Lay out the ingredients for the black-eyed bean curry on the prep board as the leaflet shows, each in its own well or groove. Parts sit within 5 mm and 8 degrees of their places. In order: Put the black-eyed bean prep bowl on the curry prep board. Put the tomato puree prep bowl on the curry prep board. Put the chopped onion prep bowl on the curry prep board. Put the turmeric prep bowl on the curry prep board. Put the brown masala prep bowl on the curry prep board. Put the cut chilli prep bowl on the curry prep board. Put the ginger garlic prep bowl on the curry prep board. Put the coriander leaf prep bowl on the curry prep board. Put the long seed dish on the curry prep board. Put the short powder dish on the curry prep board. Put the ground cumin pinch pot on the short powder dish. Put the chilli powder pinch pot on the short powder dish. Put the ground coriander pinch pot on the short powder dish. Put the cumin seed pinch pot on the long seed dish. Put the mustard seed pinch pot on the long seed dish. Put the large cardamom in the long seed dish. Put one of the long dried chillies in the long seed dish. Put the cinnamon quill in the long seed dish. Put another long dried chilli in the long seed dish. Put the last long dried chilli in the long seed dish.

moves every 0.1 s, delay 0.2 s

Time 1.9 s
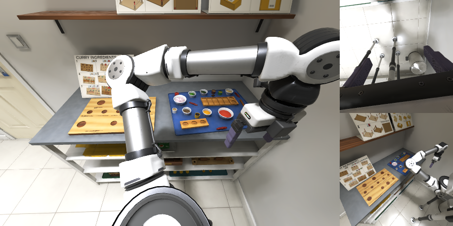C545 R555575297500600500599500514110e473539326 E491545

hold
B504499499
B513498496
B527495492
B541493488
B552490485
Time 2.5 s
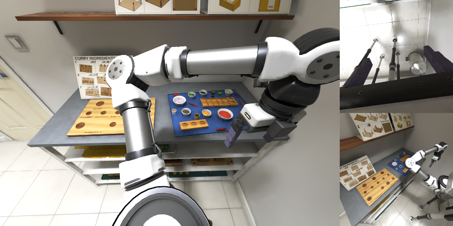C545 R555574297500600501599500514110e473539326 E491545

B558489482
B562488481
B563488481
B561488482
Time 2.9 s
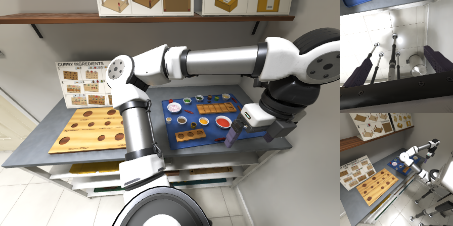C545 R555575297500600500599500514110e472539323 E491545

B555490483
B546492486
B535494489
B522496493
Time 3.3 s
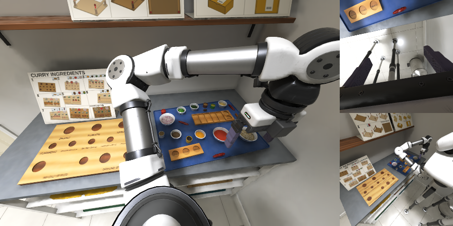C545 R555575297500600500599500514110e472539323 E491545

hold
hold
hold
hold
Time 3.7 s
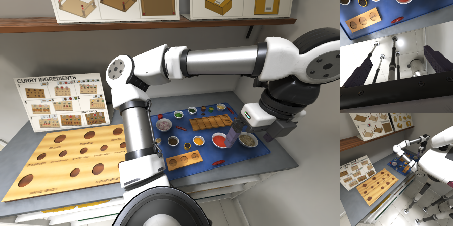C545 R555575297500600500599500514110e473539326 E491545

hold
hold
hold
E502501
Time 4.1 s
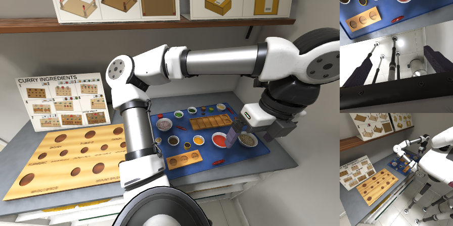C545 R555575297500600500599500514110e473539326 E491545

E515506
E531512
E539515
E530511
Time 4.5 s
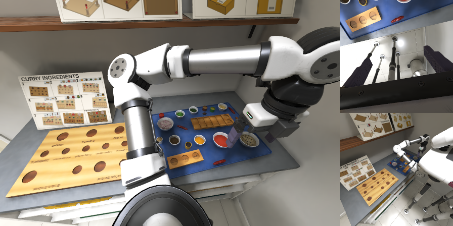C546 R557574295500600500599500512110e476539327 E493545

hold
hold
hold
hold
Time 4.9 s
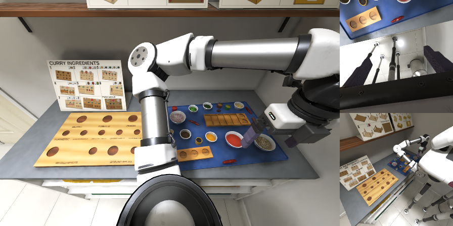C548 R564574289500600500600500499110e487538330 E500548

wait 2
R507507505
R515514511
R524523518
R531530523
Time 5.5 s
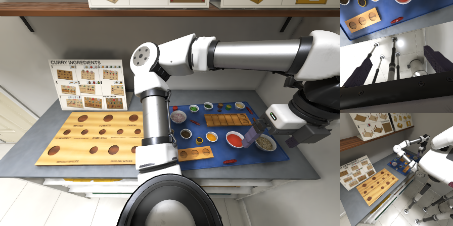C548 R567575290500600500600500499110e488539330 E500548

R535535527
R537536528
R537536528
R537536528
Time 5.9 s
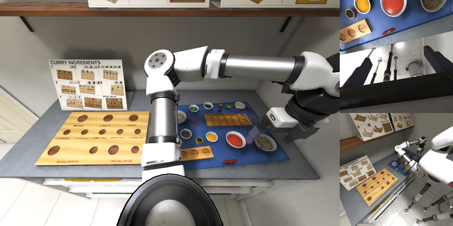C548 R579588299499600500600501499110e496544333 E500548

R537537529501499500500
R537537528
R537536528
R537536528
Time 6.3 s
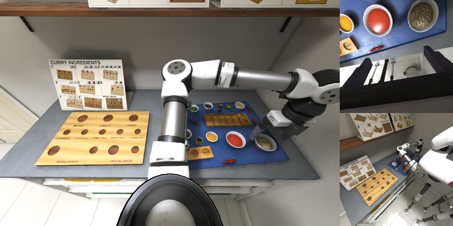C548 R595603311499600500600501500110e507552336 E500548

R536535527
R533532525
R526525520
R518517514
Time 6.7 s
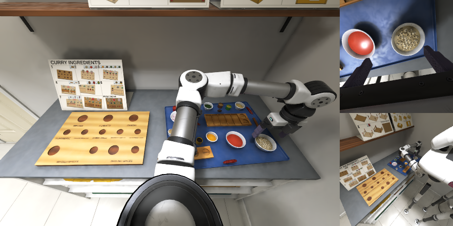C548 R610617322499600500600501500110e519560336 E500548

R509508507
R503503502
hold
hold
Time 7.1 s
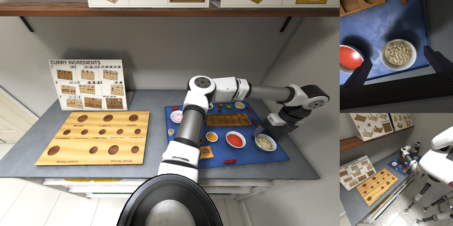C548 R616623327500600500600500500110e526564335 E500548

R501501492
R501505485
R501514486
R501523494
R500525499
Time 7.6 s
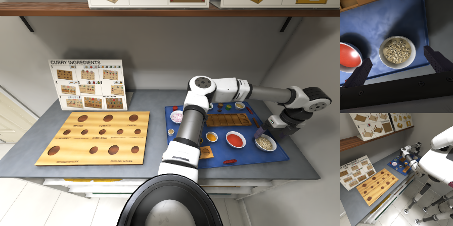C548 R617624324500600500600500500110e527565335 E500548

R500521500
R500511500
R500504500
hold
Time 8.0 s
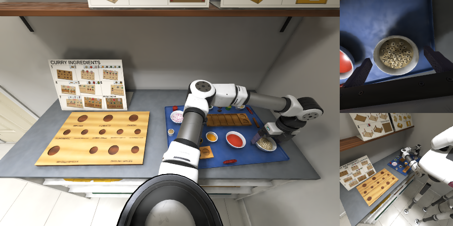C548 R617633322500600500600500500110e527569335 E500548

R500500500500500499474
hold
hold
hold
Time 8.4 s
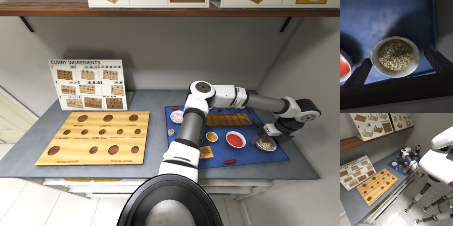C548 R617634322500600500600500500110e527570335 E500548

hold
hold
hold
hold
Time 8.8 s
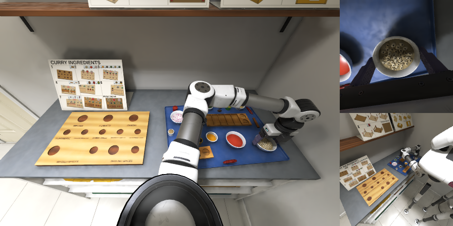C548 R617634322501600500600499500090e527570335 E500548

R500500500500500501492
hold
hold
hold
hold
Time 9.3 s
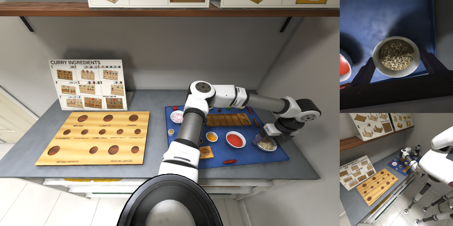C548 R617634322500600500600500500089e527570335 E500548

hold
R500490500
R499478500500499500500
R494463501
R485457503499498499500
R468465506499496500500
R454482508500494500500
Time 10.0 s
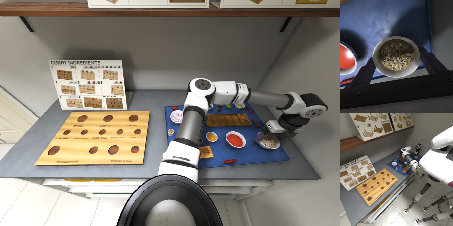C548 R616626322500600500600500501090e526565335 E500548

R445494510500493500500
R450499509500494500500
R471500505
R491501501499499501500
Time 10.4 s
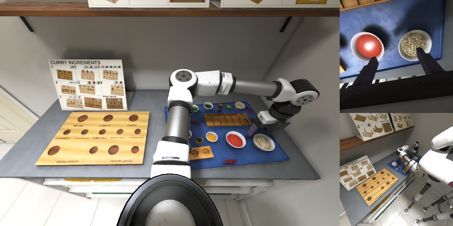C548 R599617326501600500600499508081e508560337 E500548

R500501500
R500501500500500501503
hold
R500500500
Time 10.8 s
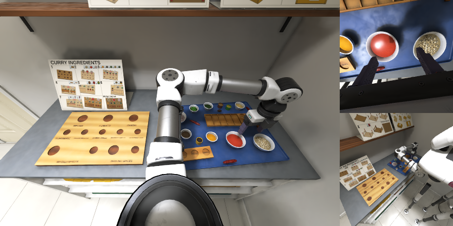C548 R592617327501600500599499511081e501560338 E500548

R501501500500500500526
R507503499
R516507497500499500500
R527512494500498500500
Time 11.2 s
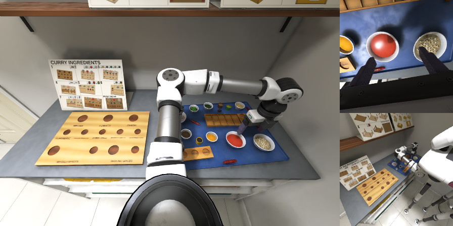C548 R592617327500600500599500511099e501559338 E500548

R535516493500498500500
R538518493500498500500
R536517493500498500500
R528513494500498500500
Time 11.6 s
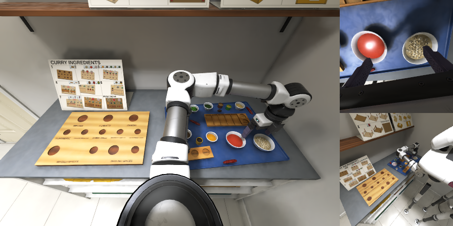C548 R602621325500600500599500513107e512562337 E500548

R519508496
R509504499
R503502500
hold
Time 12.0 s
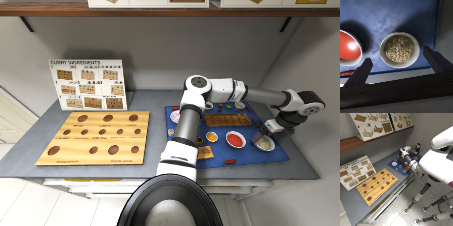C548 R614627323500600500599500516107e524565335 E500548

hold
R501507500
R501515500501499500500
R501519500
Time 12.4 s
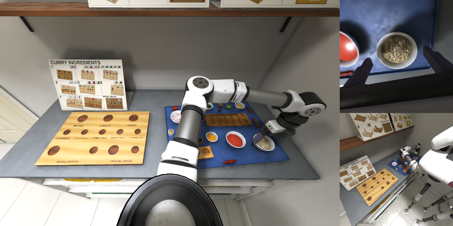C548 R614627323500600500599500516107e525565335 E500548

R501516500
R500509500
R500503500
hold
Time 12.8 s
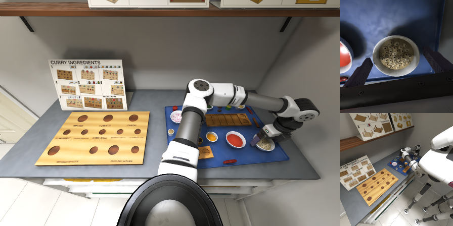C548 R615634323500600501599500516107e526568335 E500548

R500500500500500500476
hold
hold
hold
hold
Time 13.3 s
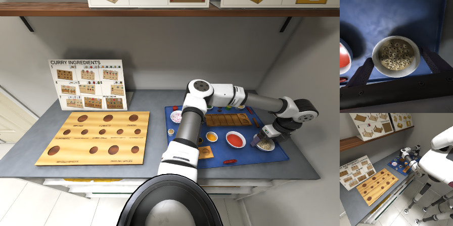C548 R615634323500600501599500516093e526568335 E500548

hold
hold
R500500500500500500490
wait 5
R500490500
R499478500
R494463501
R486457503500499500500
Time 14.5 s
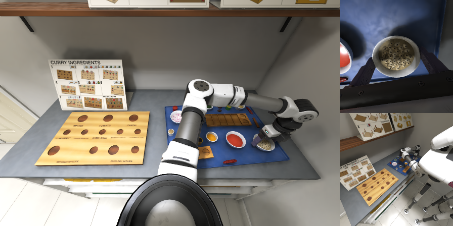C548 R615633322500600501599500516091e525568335 E500548

R470466506499497500500
R454481508499495500500
R445492510500494500500
R443497510500494500500
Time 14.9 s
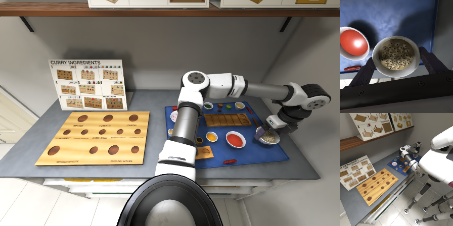C548 R609618324500600500598500518091e519560336 E500548

R443500510500494500500
R443500511500494500500
R443500511500494501500
R442500510499494501500
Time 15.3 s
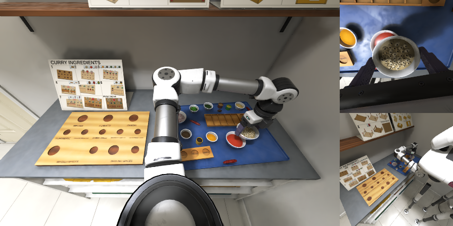C548 R586617328501600501596499526091e495558337 E500548

R442500510499494501500
R443500510500494500500
R443500510500494500500e447506477
R443499510500494500500
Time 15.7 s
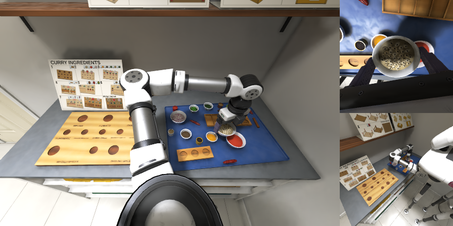C548 R562617332500600500594500535091e471558332 E500548

R443499510500494501500
R442500510500494501500
R443500510500494500500
R443500510500494500500
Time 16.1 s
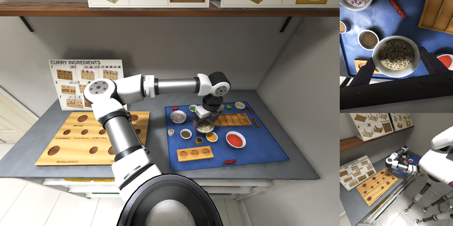C548 R538617337500600501590499543091e449560321 E500548

R443499511500494501500
R443499510500494501500
R443499510500494500500
R442500510500494500500
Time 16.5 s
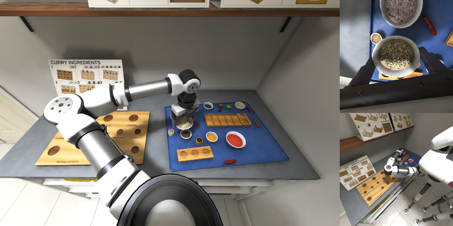C548 R515617341500600501587499550091e431562305 E500548

R443500510499494501500
R443500509499493501500
R443500509500494500500
R443500509500494500500
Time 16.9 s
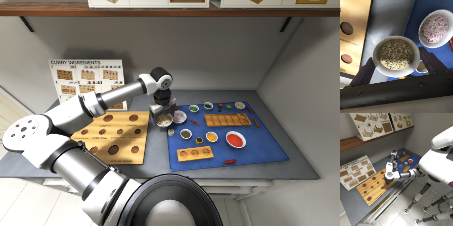C548 R491617346500600500582500557091e420564289 E500548

R443500510500494501500
R443500510500494501500
R443500510501494500500
R444501509500494500500
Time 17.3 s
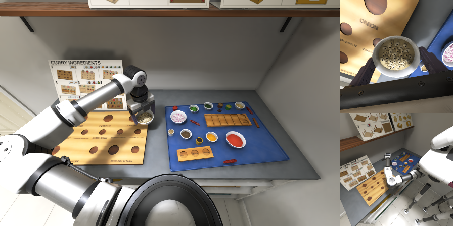C548 R467617350500600500576500565091e415566276 E500548

R444501509500494501500
R444502510500494501500e498504493
R443502510500494501500e498507494
R443502509500494500500e499505498
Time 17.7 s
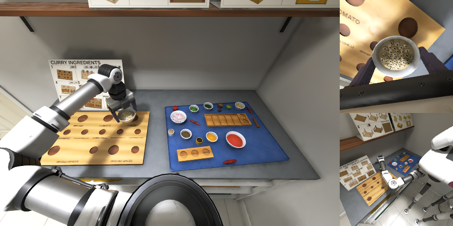C548 R444617354500600500571500571091e413567269 E500548

R444501509500494500500
R445502510500494501500
R444502511500494501500
R444502510501494501500
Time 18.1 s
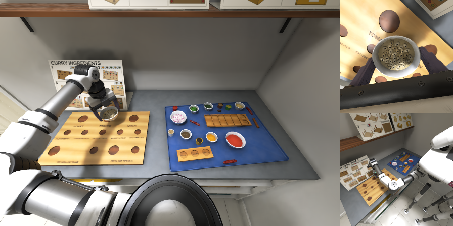C548 R420619358500600500564500577091e412569269 E500548

R444502510501494501500
R445503510500494501500
R447503510500494500500
R451502509500495501500
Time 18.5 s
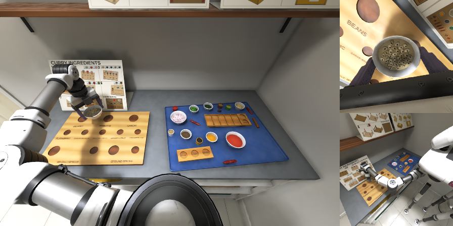C548 R397620363500600500557500582091e414570274 E500548

R462501507500496501500
R475500506500497501500
R488500504
hold
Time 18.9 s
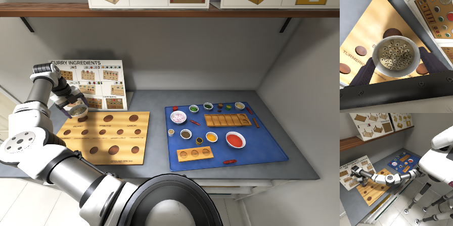C548 R376621366500600500551500586091e419570286 E500548

hold
hold
hold
hold
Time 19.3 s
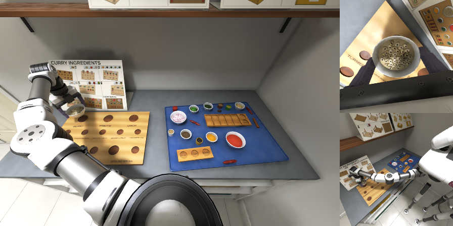C548 R373621367499600500550500587091e420570290 E500548

hold
hold
R500499501
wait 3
R499508499
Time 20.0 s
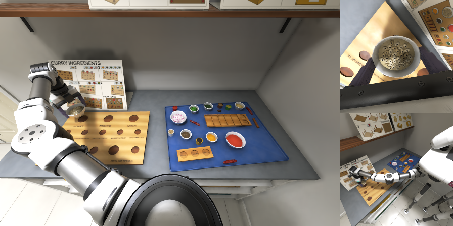C548 R373621368500600500550500587091e420570290 E500548

R499517500
R499524500
R499523500
R500519499
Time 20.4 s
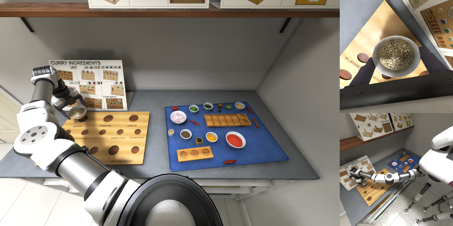C548 R373625368500600500550500587091e420571290 E500548

R500512500
R500505500
hold
hold
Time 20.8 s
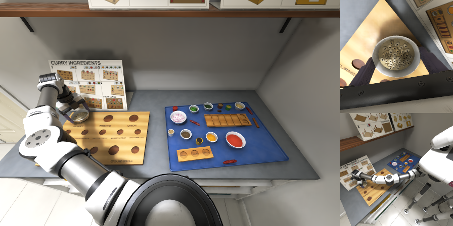C548 R373632368500600500550500587091e420575290 E500548

R500501500500500500512
hold
hold
hold
hold
